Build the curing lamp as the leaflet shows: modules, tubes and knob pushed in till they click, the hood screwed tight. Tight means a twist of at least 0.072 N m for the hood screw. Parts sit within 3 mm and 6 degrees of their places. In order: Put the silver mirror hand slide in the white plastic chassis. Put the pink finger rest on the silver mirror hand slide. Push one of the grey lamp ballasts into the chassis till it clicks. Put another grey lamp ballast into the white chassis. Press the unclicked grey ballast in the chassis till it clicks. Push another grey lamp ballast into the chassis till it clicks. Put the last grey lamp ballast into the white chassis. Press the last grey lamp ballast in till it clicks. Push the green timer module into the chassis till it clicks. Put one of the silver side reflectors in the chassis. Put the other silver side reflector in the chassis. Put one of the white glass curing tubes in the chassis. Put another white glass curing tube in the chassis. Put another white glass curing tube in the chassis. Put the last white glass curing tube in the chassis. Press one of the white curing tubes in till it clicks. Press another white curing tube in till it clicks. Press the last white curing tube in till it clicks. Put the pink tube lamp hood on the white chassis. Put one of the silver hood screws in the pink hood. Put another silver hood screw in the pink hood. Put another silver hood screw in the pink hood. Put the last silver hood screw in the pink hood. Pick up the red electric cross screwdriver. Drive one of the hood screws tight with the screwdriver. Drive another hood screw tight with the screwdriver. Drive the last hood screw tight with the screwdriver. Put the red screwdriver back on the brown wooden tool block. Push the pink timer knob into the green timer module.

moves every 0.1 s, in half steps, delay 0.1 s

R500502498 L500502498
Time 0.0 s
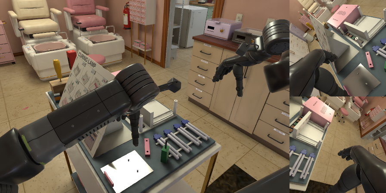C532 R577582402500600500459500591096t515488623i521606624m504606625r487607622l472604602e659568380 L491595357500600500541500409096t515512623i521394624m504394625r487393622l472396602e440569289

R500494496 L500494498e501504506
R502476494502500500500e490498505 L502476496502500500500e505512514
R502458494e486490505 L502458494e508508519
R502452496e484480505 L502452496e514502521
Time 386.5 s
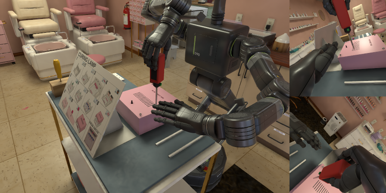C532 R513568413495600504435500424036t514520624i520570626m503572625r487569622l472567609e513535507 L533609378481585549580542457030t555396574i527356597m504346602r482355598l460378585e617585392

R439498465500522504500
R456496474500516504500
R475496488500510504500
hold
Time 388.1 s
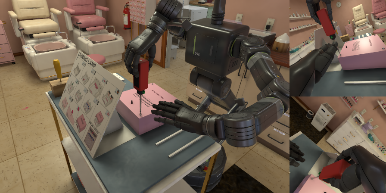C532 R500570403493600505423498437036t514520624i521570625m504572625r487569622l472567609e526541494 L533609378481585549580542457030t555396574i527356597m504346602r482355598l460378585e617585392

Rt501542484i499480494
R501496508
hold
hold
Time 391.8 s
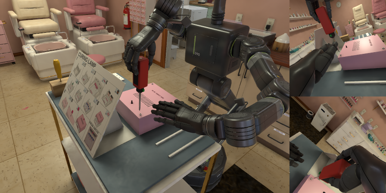C532 R499568403493600505423498436036t516520624i521571626m504572625r488569621l472567609e527540494 L533609378481585549580542457030t555396574i527356597m504346602r482355598l460378585e617585392

hold
R501506506498500498500
R503514508496500498500
R501514508
R499506508
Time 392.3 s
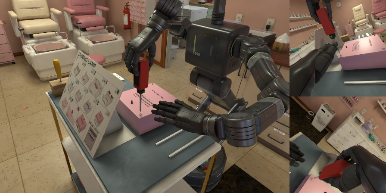C532 R500570403494600504423498436036t516520624i521571626m504572625r488569621l472567609e524541495 L533609378481585549580543457030t555396574i527356597m504346602r482355598l460378585e617585392

R501502506
R504502504
R502504504
R500504504
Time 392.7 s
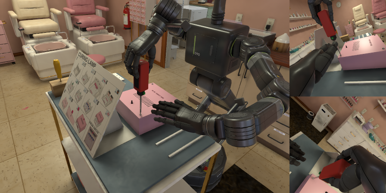C532 R500572404494600504423498437036t516520624i521571626m504572625r488569621l472567609e522541496 L533609378481585549580542457030t555396574i527356597m504346602r482355598l460378585e617585392

R499504506
R502506504
R502506504
hold
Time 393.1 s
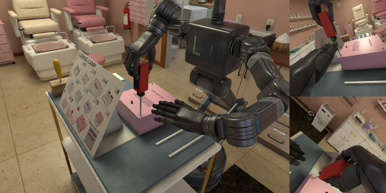C532 R500572404494600504423498437036t516520624i521571626m504572625r488569621l472567609e521541496 L533608378481585549580542457030t555396574i527356597m504346602r482355598l460378585e617585392

hold
hold
hold
hold
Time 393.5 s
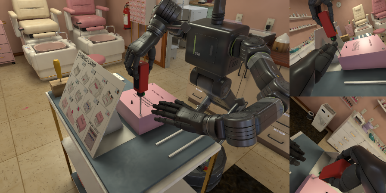C532 R500572404494600504423498437036t516520624i521571626m504572625r488569621l472567609e522542496 L533609378481585549580542457030t555396574i527356597m504346602r482355598l460378585e617585392

hold
hold
hold
hold
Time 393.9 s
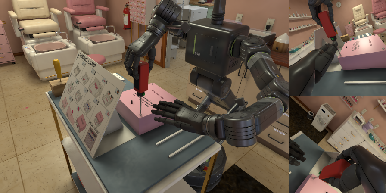C532 R500573404494600504423498437036t516520624i521571626m504572625r488569621l472567609e522542496 L533609378481585549580542457030t555396574i527356597m504346602r482355598l460378585e617585392

hold
hold
R502506504
R502508504t501542483i499479493m501489497r500492497
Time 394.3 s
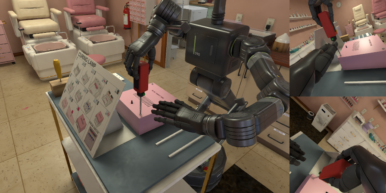C532 R500573404494600504423498437036t516520624i521571626m504572625r488569621l472567609e522542496 L533609378481585549580542457030t555396574i527356597m504346602r482355598l460378585e617585392

R502510504
hold
R500510504
R500512502
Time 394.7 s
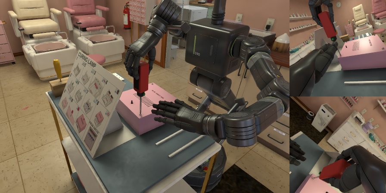C532 R500573404494600503423497436036t515520624i521571625m504572625r487569620l472567609e521542496 L533608378481585549580542457030t555396574i527356597m504346602r482355598l460378585e617585392

hold
hold
hold
hold
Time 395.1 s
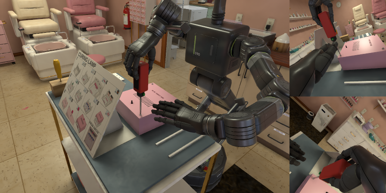C532 R500573404494600503423497437036t515520624i521571625m504572625r487569620l472567609e521542496 L533609378481585549580542457030t555396574i527356597m504346602r482355598l460378585e617585392

R502512504
hold
hold
hold
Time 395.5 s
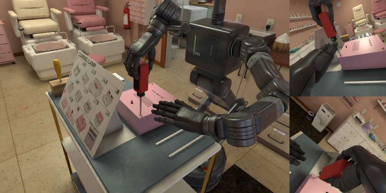C532 R500573404494600503423497436036t515520624i521571625m504572625r487569620l472567609e521542496 L533608378481585549580542457030t555396574i527356597m504346602r482355598l460378585e617585392

hold
hold
hold
hold
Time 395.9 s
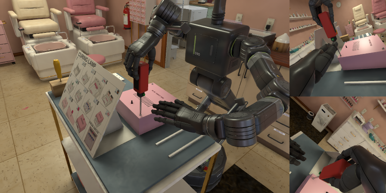C532 R500573404494600503423497436036t515520624i521571625m504572625r487569620l472567609e521542496 L533608378481585549580542457030t555396574i527356597m504346602r482355598l460378585e617585392

R500512504
hold
hold
R502510502
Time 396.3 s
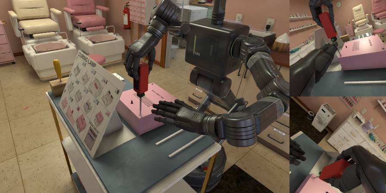C532 R500573404494600503423497436036t514520624i521571625m504572625r487569620l472567609e521542496 L533608378481585549580542457030t555396574i527356597m504346602r482355598l460378585e617585392

hold
R500512504t505542484i499480494m500488497r501492498
R500512504
Rt511541484m499486496
